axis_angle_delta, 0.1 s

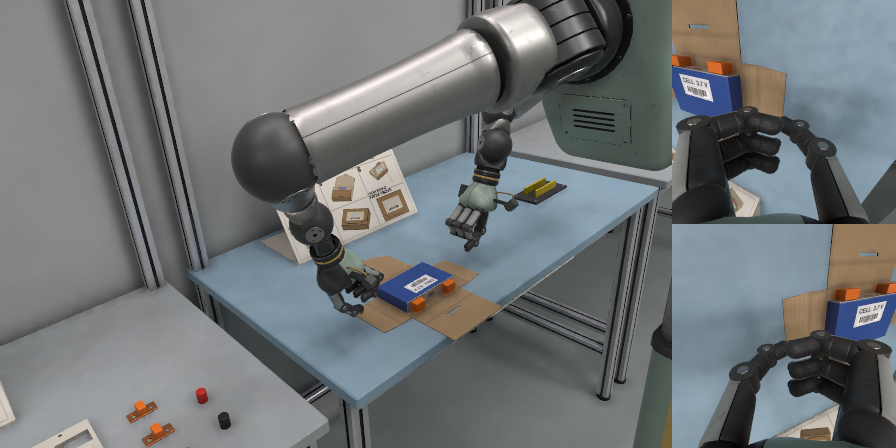R 396 -53 52, 0 38 -93, -1 93 38, 0, tips 0 -1 144, 23 11 108, 0 12 109, -23 11 109. L 398 292 51, 0 -38 -93, -1 93 -38, 0, tips 0 0 145, 23 -11 108, 0 -12 109, -23 -11 108. Base. Camera -286 848 649, 72 -55 -42, -64 -77 -9

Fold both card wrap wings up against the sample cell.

right position: -0.1 0.2 -2.0; rotation: -0.19 -0.86 -0.46 0.1; thumb: 0.0 0.1 0.1; index: 0.0 0.0 0.0; middle: 0.0 -0.1 -0.1; ring: 0.0 0.0 0.0
left position: -0.1 0.0 -2.0; rotation: -0.76 0.65 0.00 0.1; thumb: 0.0 0.0 0.0; index: 0.0 0.0 0.0; middle: 0.0 -0.1 0.0; ring: 0.0 0.0 0.0
base: 0.0 0.0 0.0
